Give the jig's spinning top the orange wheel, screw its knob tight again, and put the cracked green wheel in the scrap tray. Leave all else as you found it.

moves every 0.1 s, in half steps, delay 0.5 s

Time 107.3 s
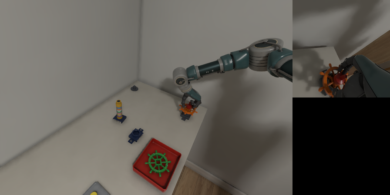C536 R571620397500600500595500530045t515517624i524576625m506577625r490541566l479540559e617529371

R503498497500402500500t500504500i500494500m500495500
R503498497500450500500t500504500m500495500r500500501
Ri500495500m500495500
Rt500503500i500494500m500499500
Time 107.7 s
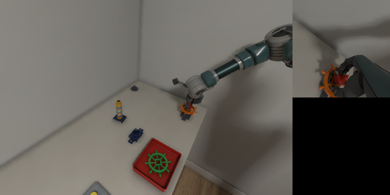C536 R571620397500600500536500593038t515521624i524575626m507574625r490540566l479539559e625515368

R500498500t500503500i500494500
Rt500503500i500497500m500501500
Rt500501500m500499500
R500498500501526503500t500506499i499495499m500496499r500500499l500501499
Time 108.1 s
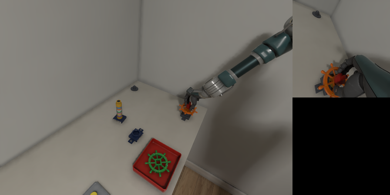C536 R571620397501600500481500598029t515525624i524569626m506569625r490540566l479539559e629508365

R499498502501574503500t501511497i499492498m500493498r500500497l500500498
R499498502500612500500t501514496i499491497m500493497l501500497
R500500500498626499500t503514496i499493498r500500497l501500497
R501500498498628499500t503514496i499493498m499493498r500500497
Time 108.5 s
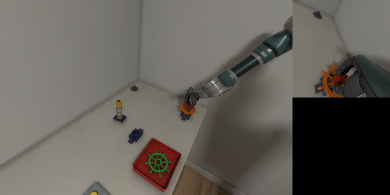C536 R571620397500600500481500598025t515527624i524566626m506569625r490540566l479539559e629508365

R501498496499628497500r500500497l500500498
R501498496499628497500r500500497l500500498
R501500496500628500500
R501500496500626500500r500500497l500501498
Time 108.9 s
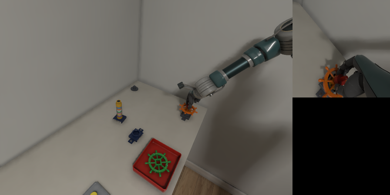C536 R571620398499600500546500589021t514529624i524563625m507567625r490540563l479539557e623518369

R501500496498626499500
R501500496498626499500
R501500496500626500500i498492498r499501498l500501499
R501502496500624500500
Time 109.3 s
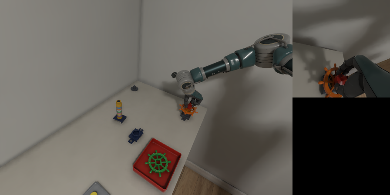C536 R571620398500600501598500519021t515529624i524563625m506567625r491540560l479539554e615532371

R500502496499624502500
R500500496499626502500r500502499l500501499
R500500496501626503500
R500500496502626501500e544448495
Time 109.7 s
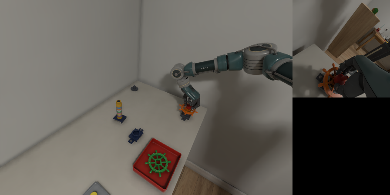C536 R572620398501600500576499435021t515529624i524564626m506567625r490540558l479540552e610538371

R498500495500626500500
R499500497499600502500
R499502497499554502500
Rt500507499i499496499m500497499
